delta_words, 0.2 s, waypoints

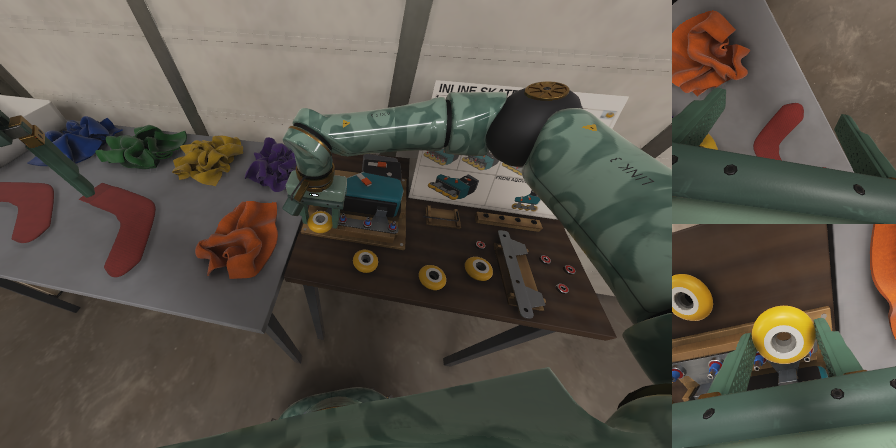R -36 428 337, 1 100 0, -98 1 19, 59. L -366 207 182, 0 100 0, -81 0 -59, 110. Base. Camera 1315, 0 80 61, 100 0 0

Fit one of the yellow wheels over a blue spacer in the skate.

R left 7 up 6 away 39 tipaway 0 close 10 L right 0 B500500500
